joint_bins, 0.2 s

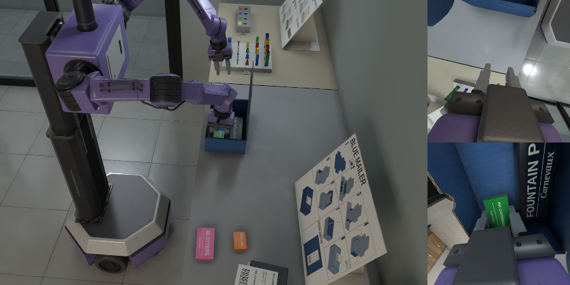R joints 104 11 47 83 -44 -66 -14, 503 -54 25, -8 0 -100, 100 -3 -8, 44. L joints 128 49 39 112 -64 -66 -20, 503 242 128, 17 -1 -99, -98 3 -17, 36. Torso joints 756. Base. Camera 552 -1224 1175, -4 70 -71, 100 7 2

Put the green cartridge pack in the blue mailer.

128 128 128 129 128 129 128 94 128 128 128 128 128 128 128 99 128 128 128 128
